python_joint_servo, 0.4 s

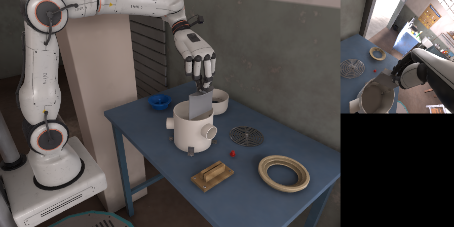R joints 2 8 92 -76 103 68, 563 -176 271, -2 -11 -99, -10 -99 11, 0, tips 21 55 176, 35 73 178, 8 76 177, -15 61 79, -31 59 72. Torso joints 418. Base. Camera -14 -768 664, 50 69 -53, 80 -60 -2
arm.servo_j([0.028, 0.140, 1.613, -1.319, 1.803, 1.179])
arm.gripper.move(0.000)
arm.move_thumb(0.021, 0.055, 0.176)
arm.move_index(0.035, 0.073, 0.178)
arm.move_middle(0.008, 0.076, 0.177)
arm.move_ring(-0.015, 0.061, 0.079)
arm.move_little(-0.031, 0.059, 0.072)
torso.move(0.418)
base.move(0.000, 0.000, 0.000)

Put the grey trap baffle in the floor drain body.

arm.servo_j([0.028, 0.147, 1.630, -1.313, 1.790, 1.207])
arm.move_thumb(0.026, 0.086, 0.163)
arm.move_index(0.030, 0.057, 0.170)
arm.move_middle(0.008, 0.064, 0.170)
arm.move_ring(-0.014, 0.060, 0.079)
arm.move_little(-0.030, 0.059, 0.072)
